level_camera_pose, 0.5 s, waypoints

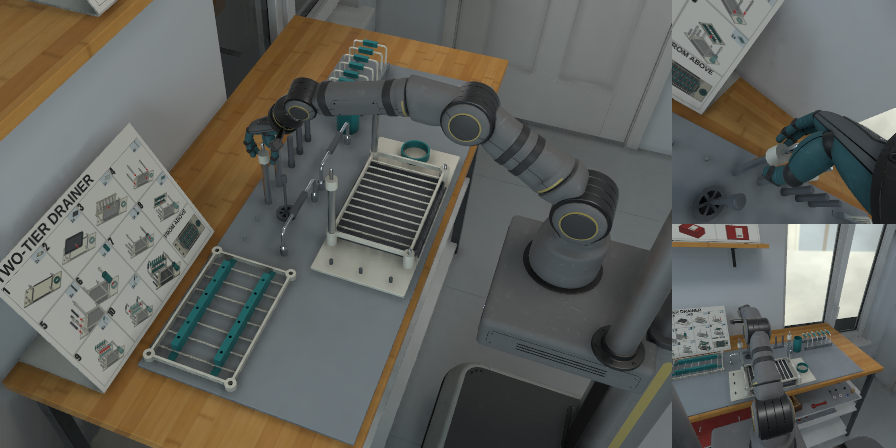R -153 990 1096, 0 100 0, -81 0 59, 35, tips 13 15 104, 20 63 105, 6 63 105. Base. Camera 1141, 0 74 67, 100 0 0
R462747524500600500419500559035t500500500i500500500m500500500 B500500500

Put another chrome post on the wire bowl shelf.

R462748524500600500419500559022t500505500i500491500m500491500
